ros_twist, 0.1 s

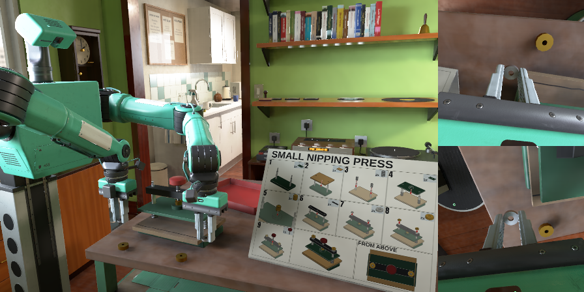R 406 -39 59, 0 0 -100, 100 3 0, 23. L 706 -32 61, -1 0 -100, -100 -3 1, 23. Base. Camera 1169 -758 483, -49 85 -21, 87 49 -3

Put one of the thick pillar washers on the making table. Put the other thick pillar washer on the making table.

right_twist: {linear: {x: -0.007, y: -0.016, z: -0.112}, angular: {x: 0.00, y: 0.00, z: 0.00}}
right_gripper: {position: 0.018}
left_twist: {linear: {x: 0.002, y: -0.019, z: -0.113}, angular: {x: 0.00, y: 0.00, z: 0.00}}
left_gripper: {position: 0.018}
cmd_vel: {linear: {x: 0.000, y: 0.000}, angular: {z: 0.00}}
